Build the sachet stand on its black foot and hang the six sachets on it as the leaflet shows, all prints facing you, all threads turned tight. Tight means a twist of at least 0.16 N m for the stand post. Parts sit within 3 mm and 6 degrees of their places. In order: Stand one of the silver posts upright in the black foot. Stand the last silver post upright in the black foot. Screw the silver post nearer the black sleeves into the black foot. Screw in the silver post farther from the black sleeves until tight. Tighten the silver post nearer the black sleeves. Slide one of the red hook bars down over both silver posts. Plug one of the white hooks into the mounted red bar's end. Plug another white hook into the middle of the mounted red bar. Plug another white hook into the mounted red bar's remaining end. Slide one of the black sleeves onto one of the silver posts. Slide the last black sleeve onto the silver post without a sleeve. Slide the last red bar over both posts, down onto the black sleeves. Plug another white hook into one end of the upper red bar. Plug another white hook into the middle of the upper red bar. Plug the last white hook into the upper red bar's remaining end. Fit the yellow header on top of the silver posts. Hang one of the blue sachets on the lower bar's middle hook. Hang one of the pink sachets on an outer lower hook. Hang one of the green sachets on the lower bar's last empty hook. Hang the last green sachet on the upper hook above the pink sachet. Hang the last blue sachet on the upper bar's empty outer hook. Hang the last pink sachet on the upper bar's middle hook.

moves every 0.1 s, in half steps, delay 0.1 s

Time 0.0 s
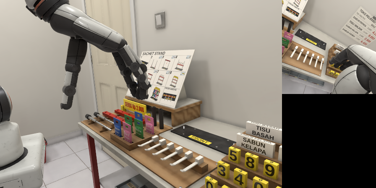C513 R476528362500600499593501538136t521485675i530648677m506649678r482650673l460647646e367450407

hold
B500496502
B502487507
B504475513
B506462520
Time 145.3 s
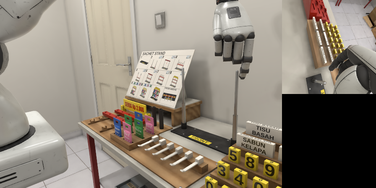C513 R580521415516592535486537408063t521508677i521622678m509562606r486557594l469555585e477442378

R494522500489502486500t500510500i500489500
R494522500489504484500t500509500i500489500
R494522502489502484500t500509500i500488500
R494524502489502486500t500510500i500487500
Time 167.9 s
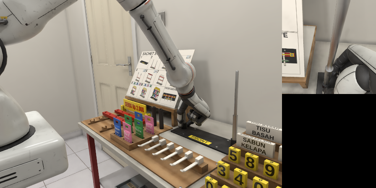C513 R546589464470589534593520530009t516546675i523589678m509564588r486561579l469559572e478450390

Rt501497500i500501500
Rt500496500i500503499
hold
Rt500499500
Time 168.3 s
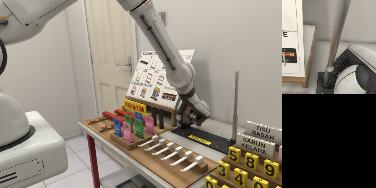C513 R546589464470589534593520530014t517543675i523591678m509564588r486561579l469559572e478450390

Rt502498500i499501500m500498507r500499502l500499502
R500498500500490500500t504498501i499501501m500497510r500497509l501497508
R502498502500468500500t504498501i499501501m500497511r500498506l501498505
R504498502500452500500m500498506r500499504l501497505
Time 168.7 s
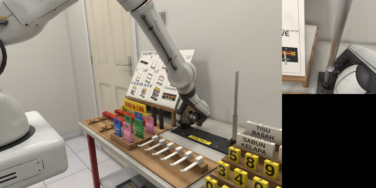C513 R546589464468589532591520535016t519540676i523593678m509561597r486558585l469557577e478450390

R504498502500448502500t501499500i499501500m500500503r500500503l501498504
R502498504500448502500i499502500m500501502
R502500504502446500500r500500503
R502500504502448502500m499501502r500500503l500501502
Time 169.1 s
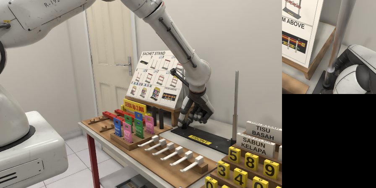C513 R546589465458589516571521567017t521539676i522593678m509561602r486558589l470555582e484458389

R500500504502446502500r500499502l500501501
R498500502502458502500i499501500
R498500500500478502500
hold
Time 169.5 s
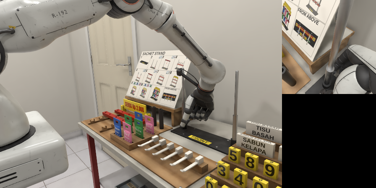C513 R546589465455589502544521587017t521539676i522594678m509561603r486557592l470556583e489469390

R498500498
hold
Rt501504500i500497500m500500503r500500502l501500502
hold
